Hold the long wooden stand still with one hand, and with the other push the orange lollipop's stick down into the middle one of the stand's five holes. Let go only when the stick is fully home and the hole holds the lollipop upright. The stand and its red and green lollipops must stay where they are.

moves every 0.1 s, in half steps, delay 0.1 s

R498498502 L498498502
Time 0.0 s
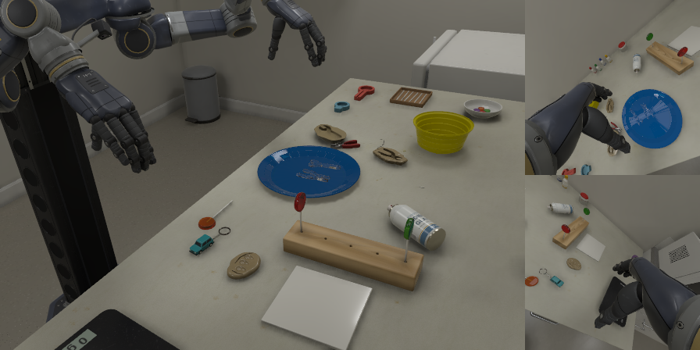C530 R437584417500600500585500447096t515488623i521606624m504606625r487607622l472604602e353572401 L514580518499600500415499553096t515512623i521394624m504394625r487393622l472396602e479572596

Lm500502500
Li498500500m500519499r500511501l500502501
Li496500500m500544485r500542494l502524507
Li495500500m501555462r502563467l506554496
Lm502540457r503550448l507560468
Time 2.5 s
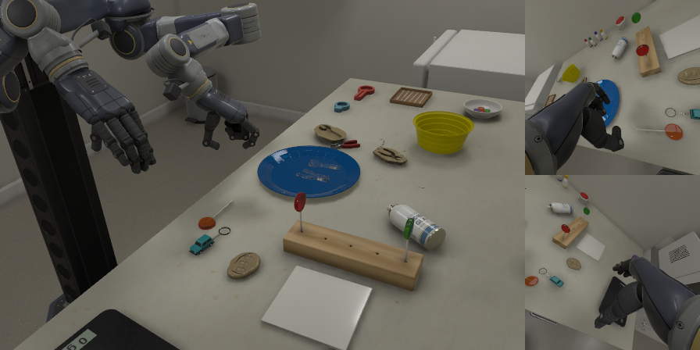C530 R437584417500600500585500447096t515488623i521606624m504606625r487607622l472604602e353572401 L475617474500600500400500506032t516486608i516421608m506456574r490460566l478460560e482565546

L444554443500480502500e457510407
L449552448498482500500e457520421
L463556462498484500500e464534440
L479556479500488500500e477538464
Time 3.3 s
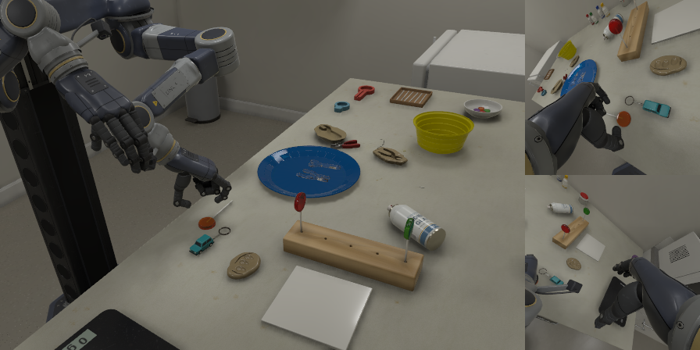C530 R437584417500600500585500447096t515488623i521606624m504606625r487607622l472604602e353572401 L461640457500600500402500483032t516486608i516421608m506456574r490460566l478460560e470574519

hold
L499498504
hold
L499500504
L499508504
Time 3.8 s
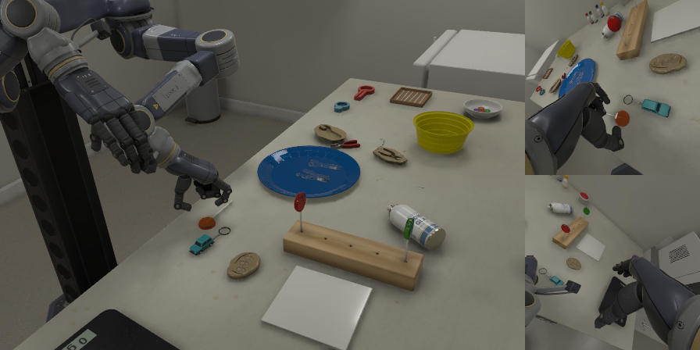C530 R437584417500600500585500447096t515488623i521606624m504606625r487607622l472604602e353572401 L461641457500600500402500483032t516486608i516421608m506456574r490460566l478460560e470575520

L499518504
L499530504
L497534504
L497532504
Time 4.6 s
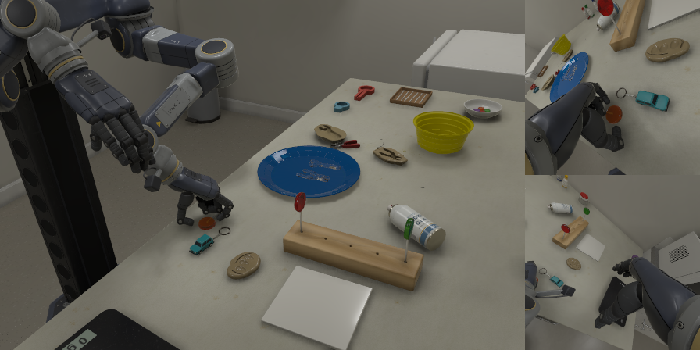C530 R437584417500600500585500447096t515488623i521606624m504606625r487607622l472604602e353571401 L460652458500600500402500483032t516486608i516421608m506456574r490460566l478460560e469580519

L500506502
hold
L499502504
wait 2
Lt501496499i501505499
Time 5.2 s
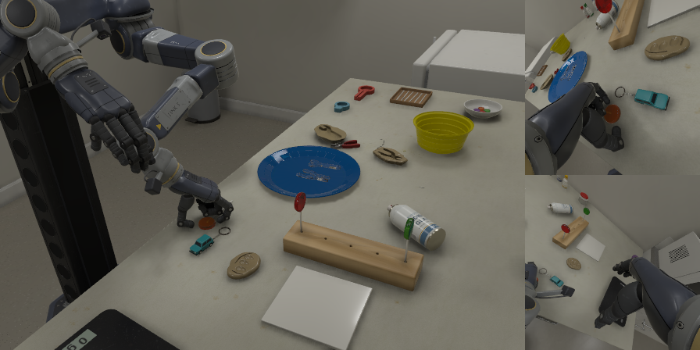C530 R437584417500600500585500447096t515488623i521606624m504606625r487607622l472604602e353572401 L460653458500600500402500483032t516485608i516421608m506456574r490460566l478460560e469581519

Lt501492500i501505500
L500502502t500497500i500502499m500500499r500500499l501500499
Lt501493498i501506498m500500497r500500497l501500497
Lt501493498i501507498
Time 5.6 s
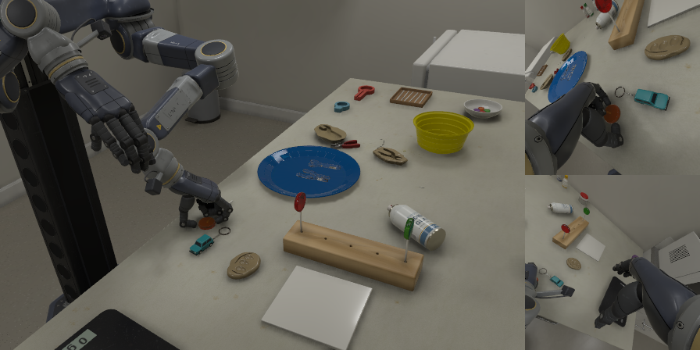C530 R437584417500600500585500447096t515488623i521606624m504606625r487607622l472604602e354572401 L461654458500600500402500483024t516480607i516425608m506456574r490460566l479460559e469581519

Lm500500497r500500497l501500497
Lm500500497r500500497l500500498
Lt500495499i501505499m500500497r500500497l500500498
Lt500494498i501506498m500500497r500500497l500500498
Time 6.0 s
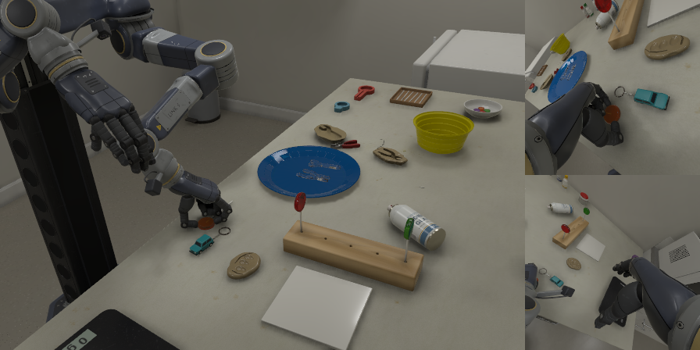C530 R437584417500600500585500447096t515488623i521606624m504606625r487607622l472604602e354572401 L460654458500600500402500483020t517477606i517429607m506456570r490460562l479460556e469581519

Lt500493498i501507498m500500497r500500497l500499498
Lm500500497l500499498
Lm500500497r500499498l500499498
hold
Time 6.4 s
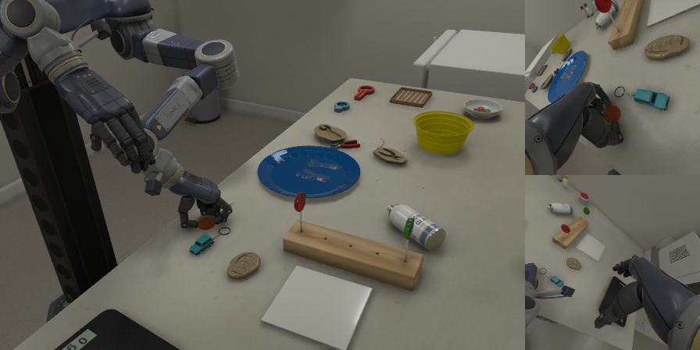C530 R437584417500600500585500447096t515488623i521606624m504606625r487607622l472604602e354572401 L461654458500600500402500483019t517477606i517429607m506456566r490460558l478459553e469581519

Lm500499498r500499498l500499498
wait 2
Lr499498499
L497500504
L497500506
hold
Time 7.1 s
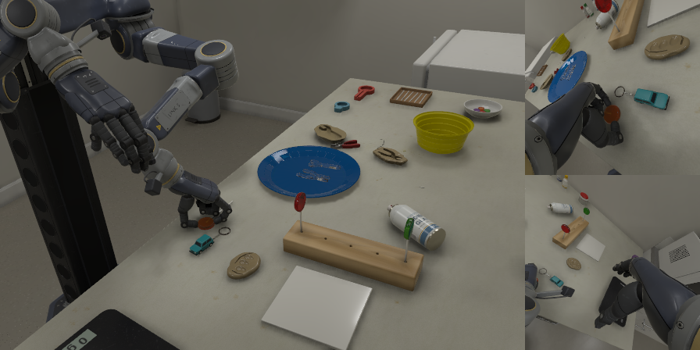C530 R437584417500600500585500447096t515488623i521606624m504606625r487607622l472604602e353572401 L460654458501600500402500483020t517477606i517429607m506455563r490457556l478458551e469581519

hold
L500498502
L500494502
L500490502
L499482504
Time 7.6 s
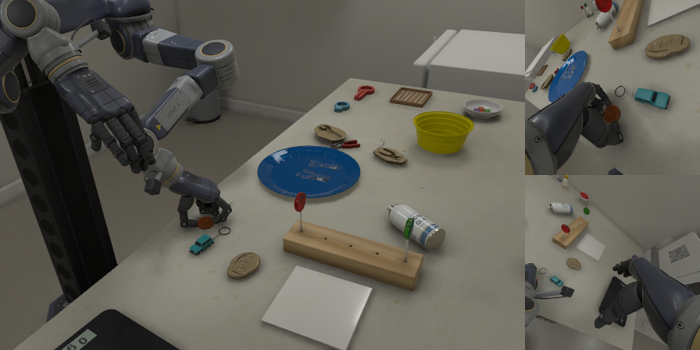C530 R437584417500600500585500447096t515488623i521606624m504606625r487607622l472604602e353572401 L460653458500600500402500483020t517477606i517429607m506455563r490457556l478458551e469581519

L499472504
L500460502
L500452502
L502456502e502472500
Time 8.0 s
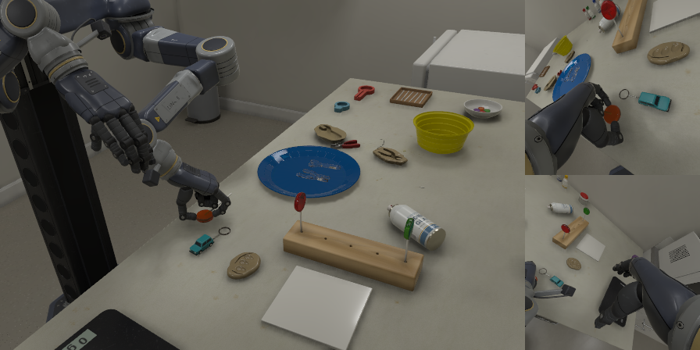C530 R437584417500600500585500447096t515488623i521606624m504606625r487607622l472604602e353572401 L460648458500600500401500483020t517477606i517429607m506455563r490457556l478458551e470579520

L500468502
L500482502
hold
hold
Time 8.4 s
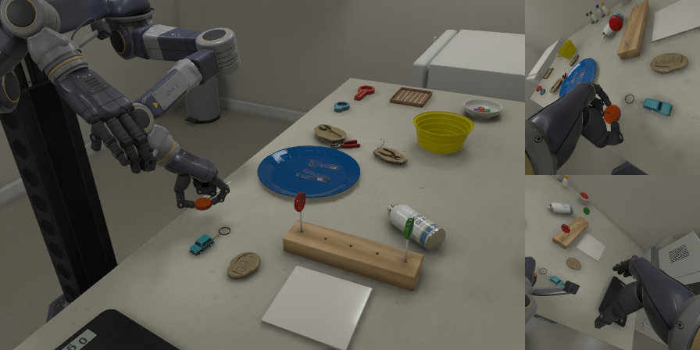C530 R437584417500600500585500447096t515488623i521606624m504606625r487607622l472604602e353572401 L460641458500600500401500483020t517477606i517429607m506455563r490457556l478458551e470574520

hold
Rt505503501i500503499
Rt534524502i501513494m500508499r500503499
Rt557554489i503522488m500522494r499512496l498504497
Rt552579468i505531477m500535486r497525488l494507495
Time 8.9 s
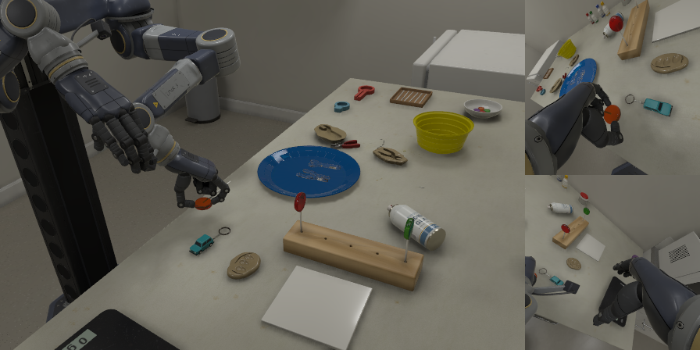C530 R437584417500600500585500447096t526494625i521610623m504608625r487607621l472604602e353572401 L460641458500600500401500483020t517477606i517429607m506455563r490457556l478458551e470574520

Rt514587454m500531484r496527484l491513489
Rt485565462m501521486r497519487l491515486
Rm501512489r498510491l494511489
Rt485512495i501505495r499507492
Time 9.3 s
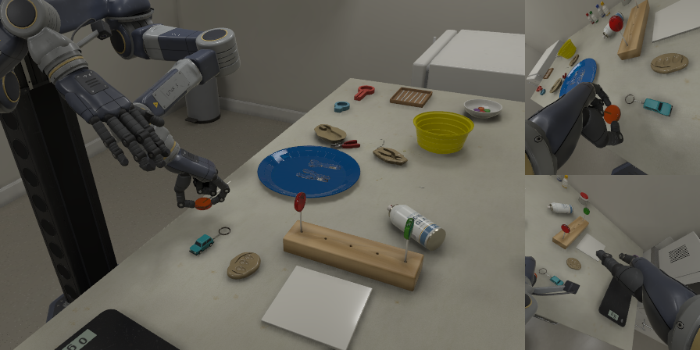C530 R437584417500600500585500447035t572592580i526637604m504647609r484637606l464614595e353572401 L460641458500600500401500483020t517477606i517429607m506455563r490457556l478458551e470574520

Rt493504498r499506494l498504495
Rl498505494 L506490501496498501500
Rt497501500i500503496 L517472494489498504500
Rt498501500i500504495r500501499 L532452489483498508500
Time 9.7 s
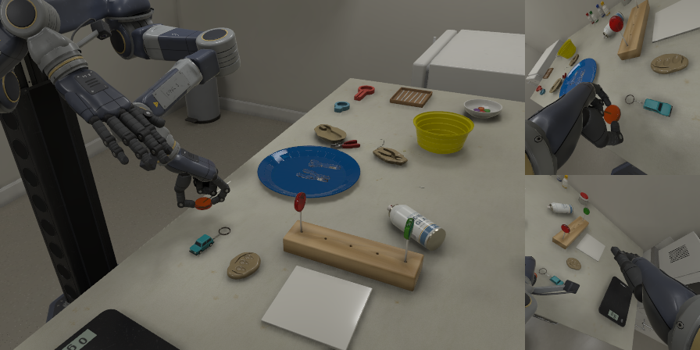C530 R437584417500600500585500447029t557603574i527642600m505653602r482645598l461619590e353572401 L461640458500600499402500482020t517477606i517429607m506455563r490457556l478458551e471574521

Rt498501500r500502498 L547432485474496510500
Rt501500500i500502497 L555422482468494513500e531470553
Ri501502497 L558420480468494513500
R505506509 L556420478468494513500
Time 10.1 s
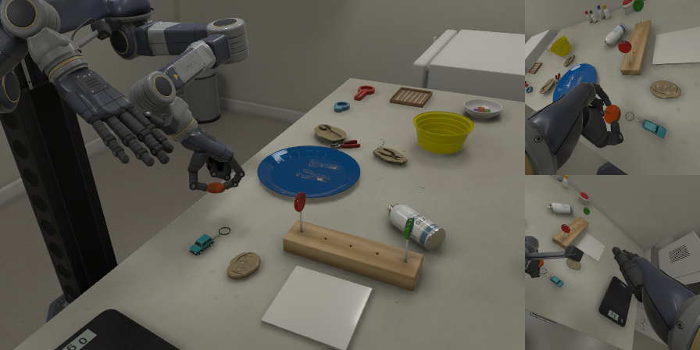C530 R437584417500600500585500447029t555604574i526644597m505653602r482646597l460621588e353572401 L470627453493598481403489480020t517477606i517429607m506455563r490457556l478458551e477569530

R515520520498500498500t499500500i500502498 L556422478468494513500
R530538533t501500500i500502498 L558426480468494513500e516494541
R542556547498500498500t500499500i500502497 L558434480468494513500e513494536
R550566556497500495500t501500500 L556442480466494513500
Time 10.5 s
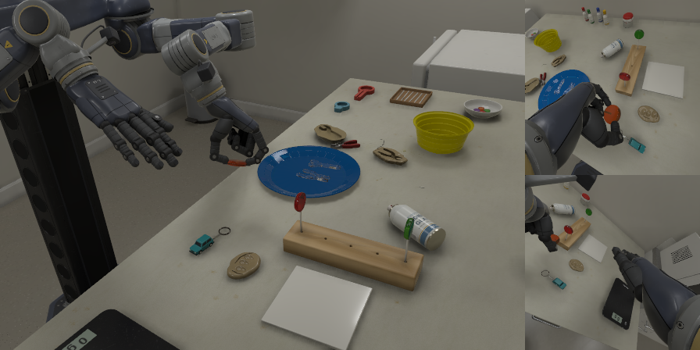C530 R441589420501600500585499447029t555604574i527644596m505653602r482646597l460621588e357574401 L482609447484589457406474480020t517477606i517429607m506455563r490457556l478458551e481566540

R552568556 L554448480466494511500
R550566556499500496500e553524508 L554456480468494511500
R551568554497500495500t499500500i500502498e557524512 L552466479468494513500
R551568554497500495500e558526515 L552474479468492513500
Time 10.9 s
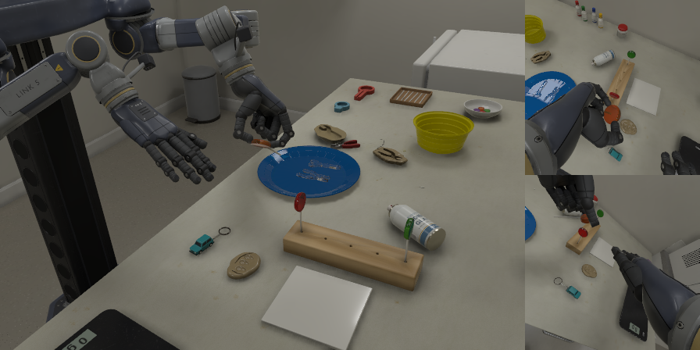C530 R452604432503600498585496447029t557604574i527643598m505653602r482646597l460621588e368579403 L495597441479574436409461484020t517477606i517429607m506455563r490457556l478458551e483568546

R551568554499500496500i500502497e558528519 L552482479468492513500
R551566554497500495500i500501499l501500500e559530523 L551488481466494513500
R550566556497500495500i500499501l501500500e561528527 L549494481466494511500
R549568552499500496500i500498502 L550498479468494511500
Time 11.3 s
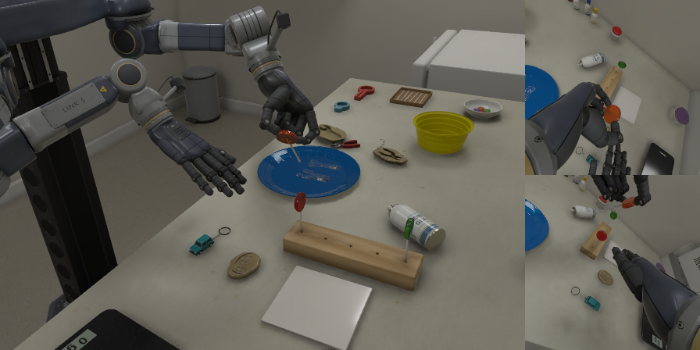C530 R464619444506600496585493447030t555604574i527645595m505653602r482646597l460621588e381585407 L507592435476553419415448491020t517477606i517429607m506455563r490457556l478458551e484575549

R548566543499500496500i500499501l499500500 L550498477468494513500
R547562527l499503496 L546500476468494513500
R543558508498500498500 L544502478470494512500
R539554494i500499500e514520514 L539508482472494510500e492528487
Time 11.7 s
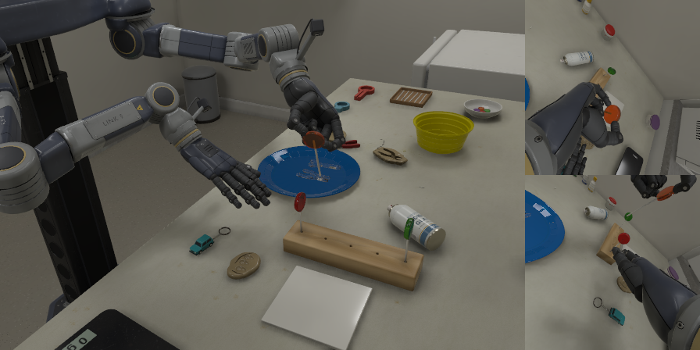C530 R475634453508600495584491447030t556604574i527644596m505653602r482646597l461620589e393592414 L518591430475529408421439502020t517477606i517429607m506455563r490457556l478458551e483584548

R533550485e507514509 L535514483476494509500
R525540483 L531520484481496507500
R514532488500500498500 L524526487483496506500
R507524493i500500501 L520532491487496504500
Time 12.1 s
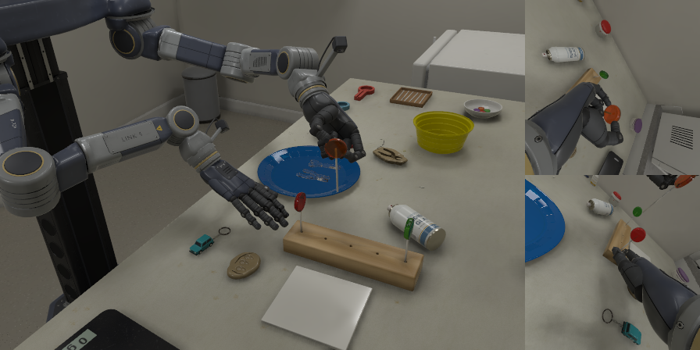C530 R483646451508600494584490447029t556604574i527643597m505653602r482646597l461621588e395596417 L527594425477510403425434510020t517477606i517429607m506455563r490457556l478458551e481590545

R502520498 L515538492492498503500
R500516500 L513542496493498503500
R500512500 L508546497
R500510500i500500499m500499502 L507548497
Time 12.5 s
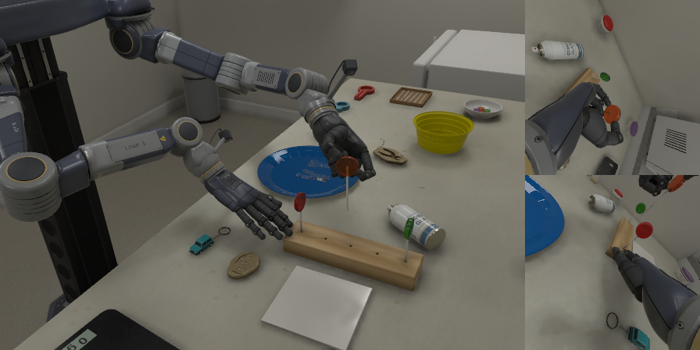C530 R485650450509599494584489447030t556604574i527643597m505654600r482646597l461621588e395599418 L531602423479502402427433514020t517477606i517429607m506455563r490457556l478458551e478596541

Rm500499502 L507550495498500502500
Rm500497504 L507542495
R498504500i500499501 L507532497498498500500
L502518500
